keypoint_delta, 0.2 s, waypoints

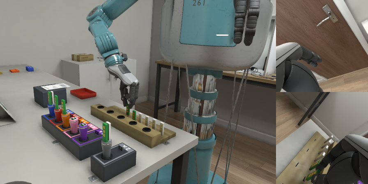R -25 243 681, 0 100 0, 69 0 -72, 0, tips 15 36 124, 16 58 125, 7 44 68. L 207 3 437, 0 100 0, 39 0 92, 96, tips 15 12 123, 21 -106 124, 4 -106 125. Base. Camera 313, 1 28 96, 100 -4 0

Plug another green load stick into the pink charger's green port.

R500500500504500497497500503t501512496i501489496m500500498 B500500500
